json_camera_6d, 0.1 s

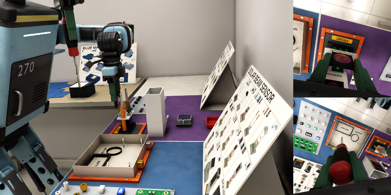R -197 -164 734, 11 95 28, -40 -22 89, 29. L -118 -5 1072, 9 95 29, 19 -30 93, 43. Base. Camera 428, -9 -96 -28
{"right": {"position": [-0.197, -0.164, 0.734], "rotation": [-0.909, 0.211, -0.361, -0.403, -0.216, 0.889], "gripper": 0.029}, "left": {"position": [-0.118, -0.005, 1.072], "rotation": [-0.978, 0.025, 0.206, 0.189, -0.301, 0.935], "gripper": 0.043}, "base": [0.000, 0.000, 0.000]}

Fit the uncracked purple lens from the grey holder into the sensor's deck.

{"right": {"position": [-0.197, -0.165, 0.734], "rotation": [-0.909, 0.211, -0.361, -0.403, -0.216, 0.889], "gripper": 0.000}, "left": {"position": [-0.107, 0.011, 1.075], "rotation": [-0.978, 0.026, 0.207, 0.190, -0.293, 0.937], "gripper": 0.038}, "base": [0.000, 0.000, 0.000]}
